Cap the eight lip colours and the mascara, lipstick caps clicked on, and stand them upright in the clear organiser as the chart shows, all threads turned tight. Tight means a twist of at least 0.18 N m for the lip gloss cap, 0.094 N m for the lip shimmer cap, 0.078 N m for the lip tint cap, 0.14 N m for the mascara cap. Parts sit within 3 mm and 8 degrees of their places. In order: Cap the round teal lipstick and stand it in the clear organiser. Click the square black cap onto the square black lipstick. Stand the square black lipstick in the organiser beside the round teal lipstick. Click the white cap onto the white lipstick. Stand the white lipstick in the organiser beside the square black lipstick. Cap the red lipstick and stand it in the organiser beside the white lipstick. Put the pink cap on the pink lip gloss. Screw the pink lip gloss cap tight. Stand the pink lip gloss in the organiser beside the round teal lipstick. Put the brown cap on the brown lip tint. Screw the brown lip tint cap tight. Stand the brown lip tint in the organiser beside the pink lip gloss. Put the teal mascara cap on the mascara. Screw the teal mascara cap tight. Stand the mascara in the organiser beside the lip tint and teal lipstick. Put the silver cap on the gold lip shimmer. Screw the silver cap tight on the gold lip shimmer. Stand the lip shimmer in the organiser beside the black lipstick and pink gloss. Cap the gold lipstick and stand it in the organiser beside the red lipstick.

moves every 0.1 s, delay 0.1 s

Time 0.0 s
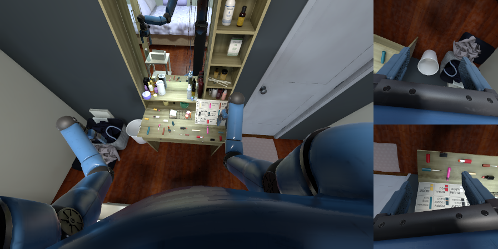C558 R568679364500600500402500482094e558644288 L360683328500600500402500481094e414637270

hold
B501500499
B504501498
L500500500 B508503496
B512505494
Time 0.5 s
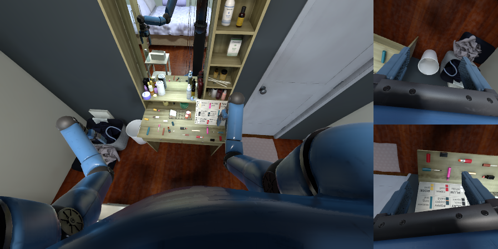C558 R567679364500600500402500482094e557644289 L360682328500600500402500481094e413637270

B515506492
B519507490
B522508488
B525509486
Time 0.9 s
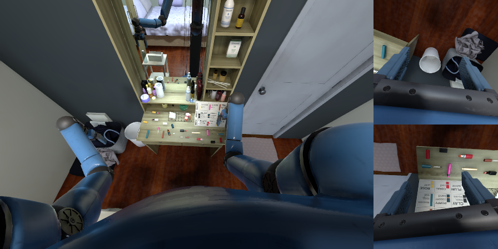C558 R567679364500600500402500481094e558644288 L360683328500600500402500481094e414637268

B527510485
B529511484
B531512483
B532512482
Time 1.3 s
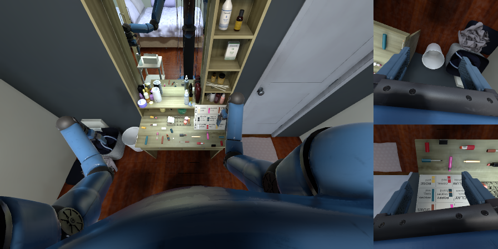C558 R567679364500600500402500482094e558644287 L360683328500600500402500481094e414637268

B534512481
B534513481
B535513481
B534513481
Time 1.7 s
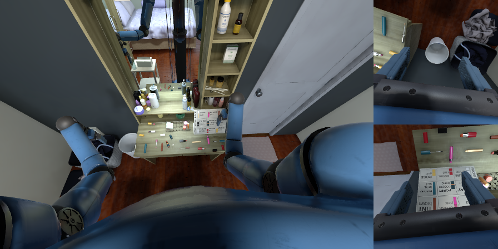C558 R567679364500600500402500481094e558644287 L360683328500600500402500481094e414637267

B534512481
B532512482
B531511483
B529511484
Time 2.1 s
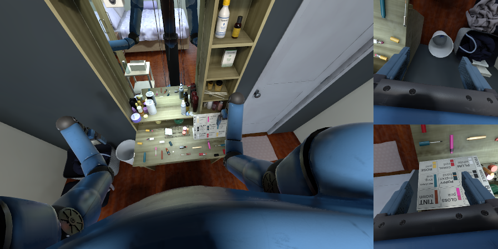C558 R568679364500600500402500481094e558644287 L360683328500600500402500481094e414637267

B527510485
B524509487
B521508489
B518507490
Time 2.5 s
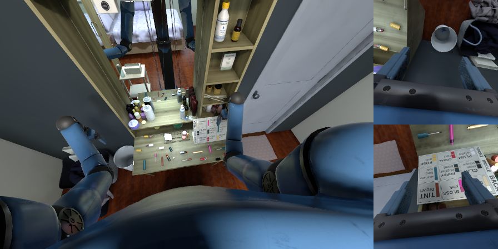C558 R568679364500600500402500481094e558644287 L360683328500600500402500481094e414637268

B515506491
B511504494
B507503496
B504501498
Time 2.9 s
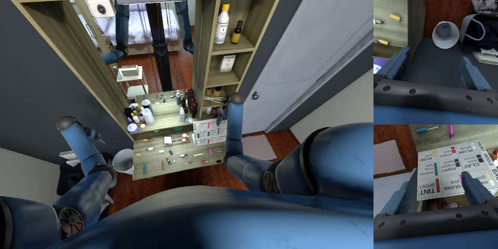C558 R568679364500600500402500481094e558644287 L360683328500600500402500481094e414637269

hold
hold
hold
hold
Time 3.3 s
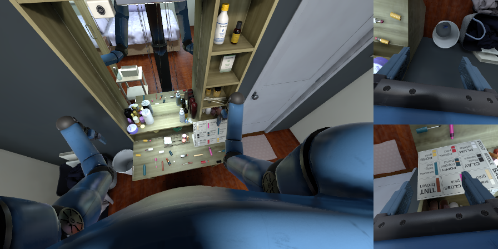C558 R567679364500600500402500481094e557644288 L360683328500600500402500481094e413637270

hold
hold
R500502500 L500502500
R500507500e500508500 L500507500e500508500
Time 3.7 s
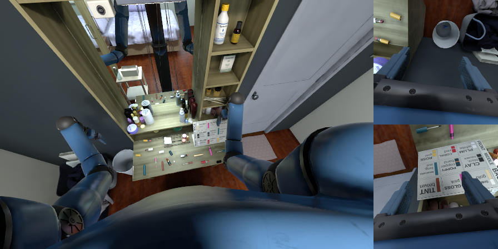C558 R568679364500600500402500481094e558644288 L360683328500600500402500481094e414637270

R500515499e500516500 L500514499e500516500
R500521500e500520500 L500521499e500520500
R500525500e500520499 L500526500e501520499
R500523500e500520499 L500523500e501520500
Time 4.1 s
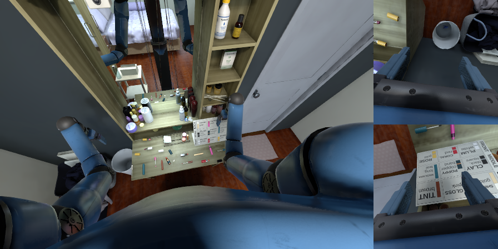C558 R567680364500600500402500482094e557643288 L360684328500600500402500481094e413636270

R500519500e500520500 L500519500e500520500
R500519500e500520500 L500519500e500520500
R500519500e500520500 L500519500e500520500
R500519499e500520500 L500519500e500520500
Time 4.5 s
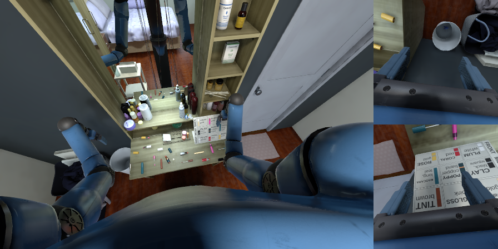C558 R567681364500600500402500482094e557643288 L360685328500600500402500481094e414636270

R500518500e500520500 L500518500e500520500
R500520500e500520500 L500519500e500520500
R500518500e500520500 L500518500e500520500
R500512499e500518502 L500512500e500519501
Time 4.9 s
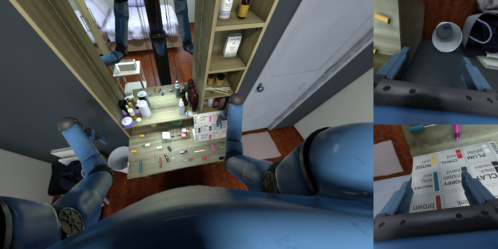C558 R567681364500600500402500481094e557643288 L360684328500600500402500481094e414636270

R501504500 L500504500
hold
hold
R500501499
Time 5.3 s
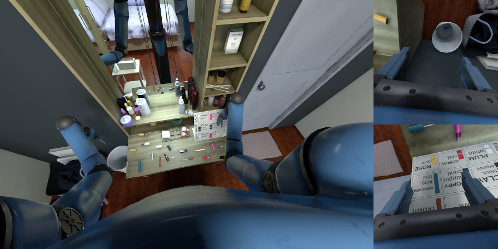C558 R568679364500600500402500481094e558644288 L360682328500600500402500481094e413637270

hold
R499501499 L502501500500501500500
R494502497501499500500 L507502500500505500500
R487504494501499501500 L514504501499510500500
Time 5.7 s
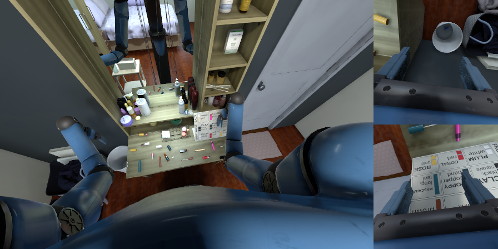C558 R567679364500600500402500481094e558644288 L361683328500600500401500483094e414637270

R481506491502498502500 L523506502499517499500
R475509488503497502460 L531508502499522499460
R469511484504496502460 L537511502499527499460
R464513482504496502460 L541512503499530498460
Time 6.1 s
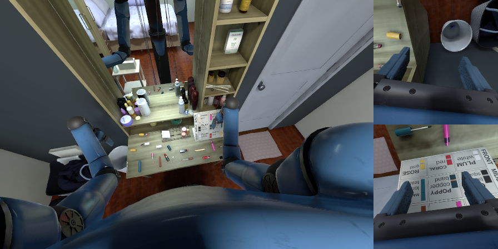C558 R557682359498600504403499478094e555647282 L372686329501600498401501512092e419640268

R460513481504496502500 L543512503499531498460
R458514480504495503460 L544512503499532498460
R458514480505495503464 L543513503499532497500
R459514480505496503500 L543513503499531497500
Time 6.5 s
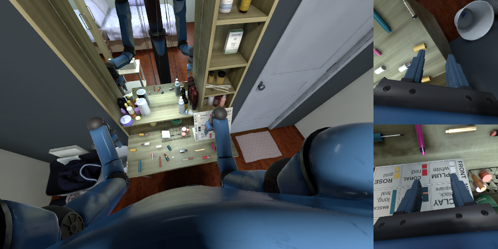C558 R539688351494599510404497471054e552650269 L392692331502600496418504557034e429644265

R459514480505496503500 L543512503499531497500
R459514480505495503500 L543512503499531496500
R459514480505495503500 L543512504500531496500
R458514480505495502500 L543512504500532496500
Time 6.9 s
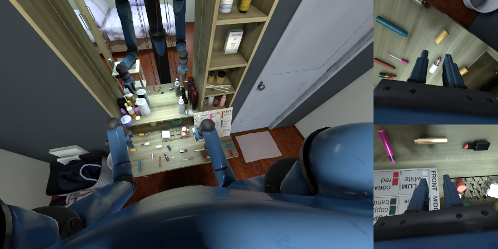C558 R521695342489598517407496464030e552651258 L411697332504600493455508589030e436646262

R458514480504495502500 L543512503500532496500
R458514480505496503500 L543513503500531496500
R459514480505496503500 L543512503500531496500
R459514480505495502500 L543511504501531495500
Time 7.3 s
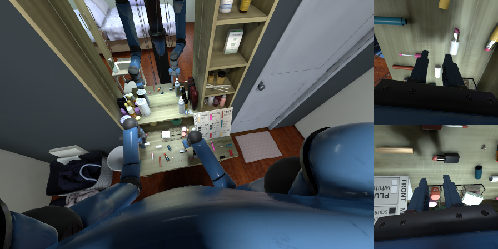C558 R502701332485596524410497457030e554651252 L430703334505599490503510599030e441647261

R458514480505495502500 L544512504501531495500
R458514480505496502500 L543512503501531495500
R460513482505496502500 L543512503501531495500
R462513483505496502500 L542512503501530494500
